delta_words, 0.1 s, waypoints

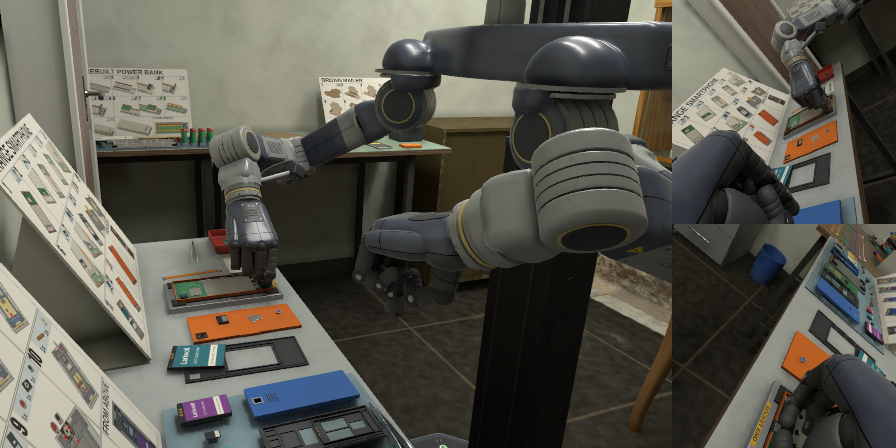R -110 370 830, 0 100 -2, 38 -2 -93, 0, tips 18 37 106, 19 54 107, 6 45 66, -10 41 59, -21 41 54. L 66 241 502, -23 94 25, 63 34 -70, 0, tips 21 -44 80, 17 -48 124, 6 -44 75, -10 -40 66, -22 -39 60. Base. Camera 380, 1 30 95, 100 -3 0

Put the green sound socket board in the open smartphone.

R down 1 tipaway 1t500502499i500499499m500500500r501499501l501499501 L away 1 tipaway 0t500500500i500500500m500500500r500501501l500501501 B500500500
